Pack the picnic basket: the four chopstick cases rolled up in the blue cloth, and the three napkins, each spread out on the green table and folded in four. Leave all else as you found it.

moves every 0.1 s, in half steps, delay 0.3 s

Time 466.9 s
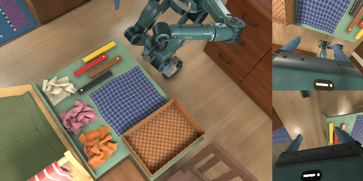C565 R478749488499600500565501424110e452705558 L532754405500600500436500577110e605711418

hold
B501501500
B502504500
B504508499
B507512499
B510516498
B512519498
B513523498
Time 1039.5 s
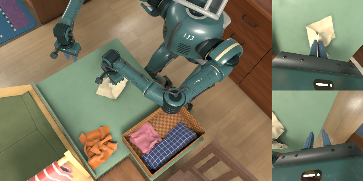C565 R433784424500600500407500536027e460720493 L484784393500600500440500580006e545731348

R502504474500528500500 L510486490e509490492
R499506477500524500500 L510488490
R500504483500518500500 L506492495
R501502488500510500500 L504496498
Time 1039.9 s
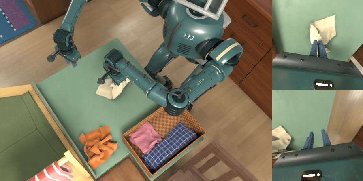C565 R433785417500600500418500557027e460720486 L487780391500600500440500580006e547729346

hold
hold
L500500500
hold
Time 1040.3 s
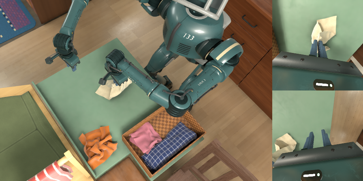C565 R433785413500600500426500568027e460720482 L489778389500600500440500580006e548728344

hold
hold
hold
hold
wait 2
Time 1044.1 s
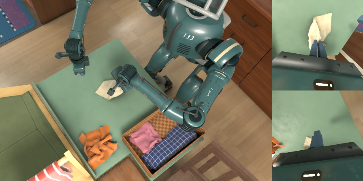C565 R448785405504600495490506599000e461716480 L491779388481595525443468576006e563737332

R528514486501532496500 L503502500511500508500
R529516484501532496500 L504502498511500508500
R531520485500532497500 L504502498510500507500
R531522485500532497500 L503502500510500507500
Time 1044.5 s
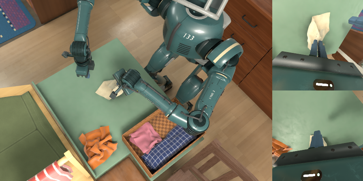C565 R454787401504600493515506599000e462715478 L492780388476591532445459573006e567740329

R531524485501532496500 L503502500510500507500
R531528485501532496500 L504502498510500507500
R528526486500530497500 L503502500508500506500
R525522489500526497500 L503502500508500503500e514506495
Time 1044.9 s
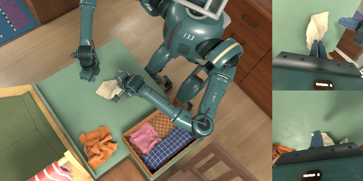C565 R461791398505600492538505592000e462715474 L493780388470587539448451570006e572744327

R518514493500518497500 L503500500505500504500e511500495
R511510495501510498500 L502500501503500502500
R504504498500504500500
L498500499
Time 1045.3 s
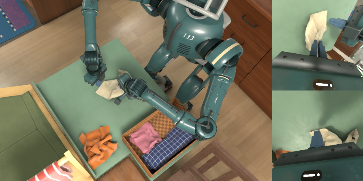C565 R467796395506599492558504582000e463716471 L493781387467583545450444566006e576746325

hold
hold
hold
hold
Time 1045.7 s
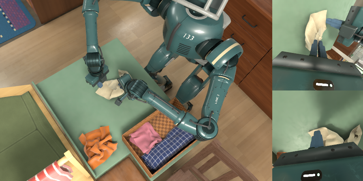C565 R468798395506599491562503578000e463716470 L493780387466582546451443566006e576746325

hold
R502504501
R506514502503500502500
R509524502508500503500
R510530500509500504500
R509530502508500506500
R510530503508500506500
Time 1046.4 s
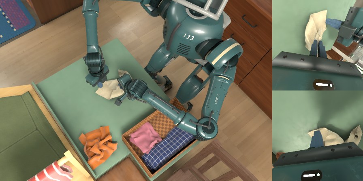C565 R468799395505600492562503579000e463717469 L493781387466582546451443566006e576746325

R511532505506500505500
R509526504
R508520506
R508518506
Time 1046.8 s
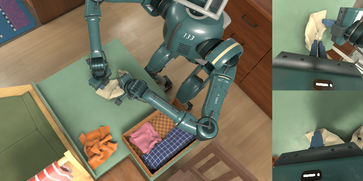C565 R470803395501600497562502579000e464717464 L493780387466582546451443566006e576746325

R506516505502498497500
hold
R505514504
hold
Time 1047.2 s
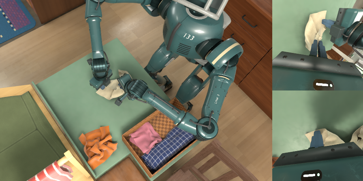C565 R470803395499600499562502579000e465717463 L493781387466582546451443566006e576746325

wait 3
L501502498
L502502497498500499500
L505502496497500498500
L508502496495500496500
L510504493494500495500
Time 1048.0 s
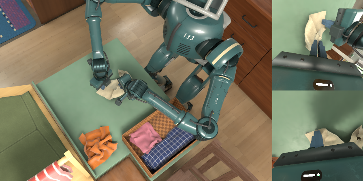C565 R471803395499600499561501579000e465717463 L494781387466582546451443566006e577746325

L510504493494500495500
L509504494494500495500
L512504494494500495500
L512504494494500495500
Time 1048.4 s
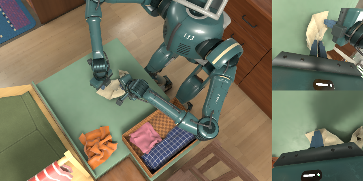C565 R471803395499600499561501579000e465717463 L495781386468584543449447567006e577745325

L510504493494500495500
L510504493495500494500
L510506493495500494500
L509506494494500495500
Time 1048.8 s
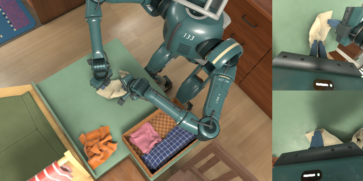C565 R471803395499600499561501579000e465717463 L498782385470587538447451570006e577744324

L510504493492500494500
L510504493494500495500
L509504494494500495500
L512504494494500495500
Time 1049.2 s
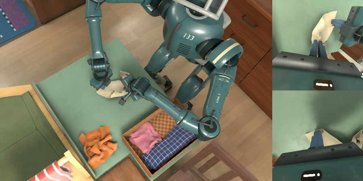C565 R471803395499600499561501579000e465717463 L500783384474590534445457572006e577743324

L511504495494500495500
L510506493494500495500
L510506493495500494500
L510506493495500494500
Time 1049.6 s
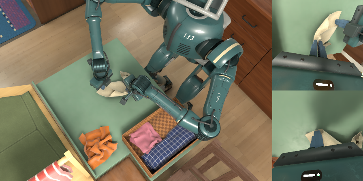C565 R471803395499600499561501579000e465717463 L503783382477593530444462574006e577741324

L510506493492500494500
L509506494492502494500
L509504494494500495500
L510506493494500495500
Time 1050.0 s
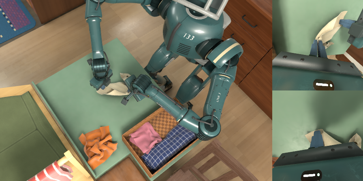C565 R471803395499600499561501579000e465717463 L505785381481595526442468575006e577740324

L513506492494500495500
L512506494494500495500
L510506493494500495500
L510506493495500494500
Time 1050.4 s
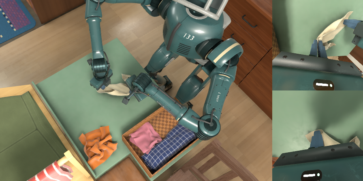C565 R471803395499600499561501579000e465717463 L507786380484597520442474577006e576739325

L510504493495500494495
L509506494494500495500
L508506496494500495500
L505504496
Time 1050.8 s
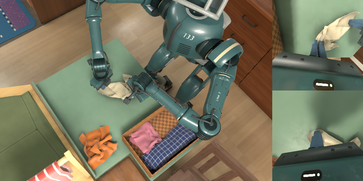C565 R471803395499600499561501579000e465717463 L510787378488598516441480578004e576739325

L502502497498500499500
hold
hold
R502510504 L500500500500504500500
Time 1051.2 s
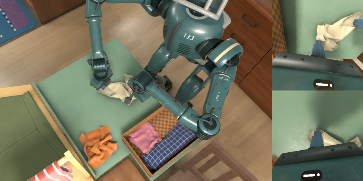C565 R471803395499600499561501579000e465717463 L512788377491599512440485579000e576738325

R502506504 L501496498498508499500
R500498503 L505492496496512499500
R499488502501498498500 L510490497494520501510
R497476500501494498500 L512488497493526500507
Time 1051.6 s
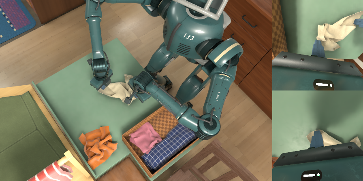C565 R471803395500600499561501579000e465717463 L512788377491599512442485580000e576738325

R497470500501492498500 L514486495492528497508
R497472500500492500500 L511486495494528498500
R496474499500490500500 L511488495494530498504
R496478499500488500500 L512490494494530498500
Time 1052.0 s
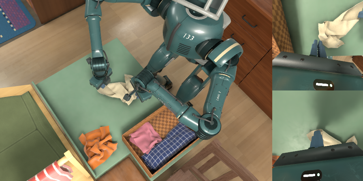C565 R471799396500600501559499581000e465716464 L514785376493599508455490589004e576736325

R493480500500486500500 L511490495496530499503
R493482500500484500500 L511488495497530500500
R493482500500480500500 L511488495496530499503
R492482501500476500500 L509490494496532499500
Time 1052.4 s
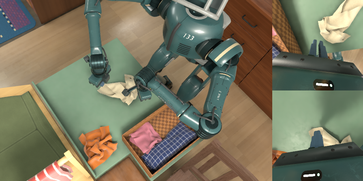C565 R470794396500600500552499585000e465714465 L517783375497600505476494597012e576735325

R490484503500474500510 L509490494497532500500
R489484502500472500507 L511490495497530500500
R486486502500470500508 L511490495497528498504e503490500
R486488502498470499500 L508492496497526498500e503488500
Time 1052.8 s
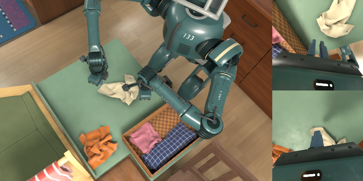C565 R468790396500600501538499593000e465713467 L519780374498600503499497600015e577734325

R488490503498470499503 L508494496498524499500
R488490503500470500500 L507494498498522499500
R488490503502470501504 L505492496498522499503
R488494503500470500500 L505494496500520500500
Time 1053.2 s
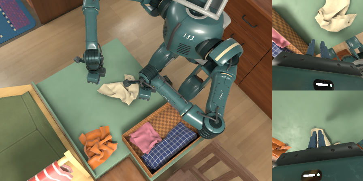C565 R466787396501600500519500598006e464713469 L521778373499600501518499598019e578732324

R486494502500470500503 L505496496500518500500
R486494502500470500500 L504498498500518500500
R489496502500468500503 L504496498500518500500
R489498502500468500500 L504496498498516499500
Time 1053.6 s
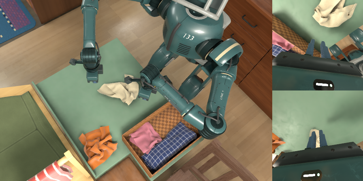C565 R463785397501600500493500600015e464714470 L522777373500600501535499594022e579732324

R486498502500470500503 L504498498498516499500
R488498503500474500500 L502498497500514500500
R490500503500478500503 L502498497500512500503
R494500501500484500500 L503500500500508500500
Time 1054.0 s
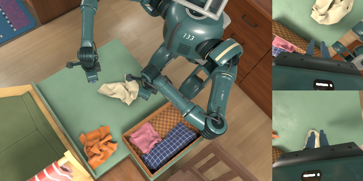C565 R460784397501600501470500595021e463715470 L523776372500600500547500588022e579732324

R496500499500490500500 L500500500500504500500
R497500500
hold
hold
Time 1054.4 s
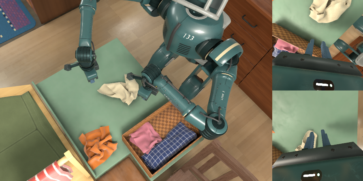C565 R458784398501600501456500590024e463716471 L524776372500600500554500584025e580732324

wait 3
L497504500500504500500
L493508500500508500500
L487514498500512500500
L481520496500518500500
L476526495500524500500
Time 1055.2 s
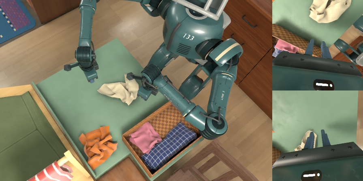C565 R458784398501600501455500589024e463716471 L523776372500600500555500584025e580732324

L474530495500526500500
L472530494500528503500
L472530494500528503500
L472530494500528500500
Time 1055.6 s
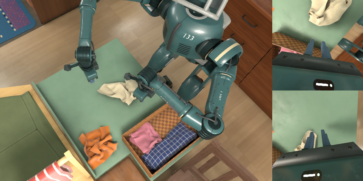C565 R458784398501600501455500589024e463716471 L520780371501600500565500576025e577734324

L472530494500528500500
L474526495499524502500
L478522496499520502500e489500505
L485516497500514500500e492502504
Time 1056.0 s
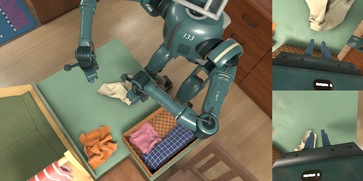C565 R458784398501600501455500589024e463716471 L513787370500600500580500560025e574738326

L490508497500510500500e496506502
Le496504502
L497502500
hold
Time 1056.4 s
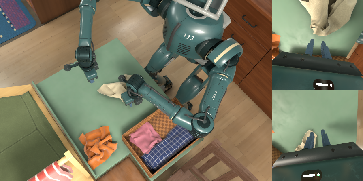C565 R458784398501600501455500589024e463716471 L509791369500600500588500547025e571740327

hold
L500500503500498500500
R500500500 L498502506500496500500
L496506512500492500500
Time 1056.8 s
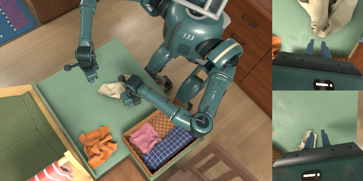C565 R458784398501600501455500589024e463716471 L508792369500600500589500545025e570740327

L494510515500488500500
L494510518500486500500
L493510520500486500500
L494508515500490500500
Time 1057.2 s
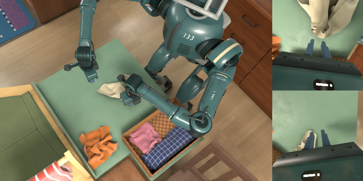C565 R458784398501600501455500589024e463716471 L508792370500600500588500548025e569740328

L497504508500494500500
L500502503
hold
hold
